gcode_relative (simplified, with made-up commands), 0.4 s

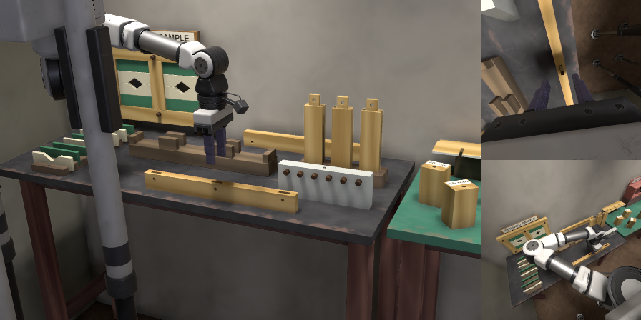R 519 -149 112, -1 0 -100, -100 -2 1, 44. Base. Camera -643 -821 630, 82 43 -37, 45 -89 -4

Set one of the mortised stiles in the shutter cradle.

G91 G1 X0.2 Y-0.2 Z-5.2
